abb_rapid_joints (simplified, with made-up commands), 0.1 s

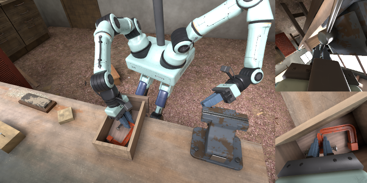R joints -34 60 -1 55 -3 61 116, 429 187 27, -5 33 -94, 99 10 -2, 17. L joints -51 -29 -116 123 58 61 -14, 207 421 80, 85 -45 -26, 50 57 66, 12. Torso joints 274. Camera 672 487 589, -52 -48 -71, -61 79 -9
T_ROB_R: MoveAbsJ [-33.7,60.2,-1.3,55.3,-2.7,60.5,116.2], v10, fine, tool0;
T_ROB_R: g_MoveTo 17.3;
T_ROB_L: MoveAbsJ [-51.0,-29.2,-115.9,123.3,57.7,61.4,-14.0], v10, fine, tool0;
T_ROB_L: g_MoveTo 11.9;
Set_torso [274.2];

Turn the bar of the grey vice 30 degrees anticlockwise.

T_ROB_R: g_MoveTo 31.3;
T_ROB_L: MoveAbsJ [-51.0,-29.7,-115.9,123.5,58.2,61.2,-14.5], v20, fine, tool0;
T_ROB_L: g_MoveTo 31.9;
